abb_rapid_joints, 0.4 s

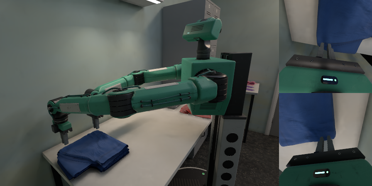R joints 85 -8 -95 45 -91 83 -5, 704 109 110, 0 1 -100, 85 -52 0, 12. L joints 88 24 -99 45 95 -79 -101, 806 282 115, 3 -1 -100, -85 52 -4, 12. Torso joints 639. Base. Camera 314 909 572, 12 -95 -29, -99 -12 -4
T_ROB_R: MoveAbsJ [84.9,-7.8,-94.6,45.1,-90.8,83.2,-5.2], vmax, fine, tool0;
T_ROB_R: g_MoveTo 12.5;
T_ROB_L: MoveAbsJ [87.6,23.9,-98.8,44.6,95.4,-79.2,-101.0], vmax, fine, tool0;
T_ROB_L: g_MoveTo 12.1;
Set_torso [638.9];
Set_base [0.0,0.0,0.0];

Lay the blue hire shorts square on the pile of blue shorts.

T_ROB_R: MoveAbsJ [84.7,-6.5,-94.9,49.5,-91.2,82.8,-2.2], vmax, fine, tool0;
T_ROB_R: g_MoveTo 28.5;
T_ROB_L: MoveAbsJ [88.5,23.7,-100.9,44.6,97.1,-78.7,-93.9], vmax, fine, tool0;
T_ROB_L: g_MoveTo 17.1;
Set_torso [636.8];
Set_base [-0.1,-0.1,0.0];
